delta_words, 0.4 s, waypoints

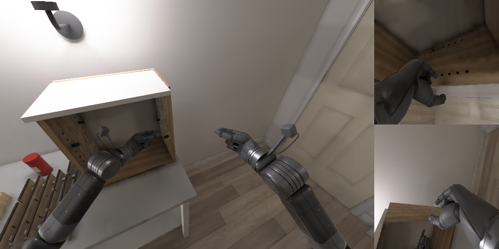R 117 317 367, -82 0 57, 51 42 75, 15, tips 15 25 124, 15 69 125, 6 43 74, -10 41 66, -21 39 59. L -133 394 440, 88 0 47, 43 -42 -80, 31, tips 15 -14 125, 15 -78 126, 7 -43 74, -10 -40 66, -21 -39 60. Base. Head 0 38. Camera 641, 0 62 79, 100 0 0

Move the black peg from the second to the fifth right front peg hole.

R away 1 open 1t500501500i500500500m500500500r500500499l500500499 L left 17 down 73 away 50 cw 3 close 24t501483497i502522496m500500499r500499499l500500499 B500500500
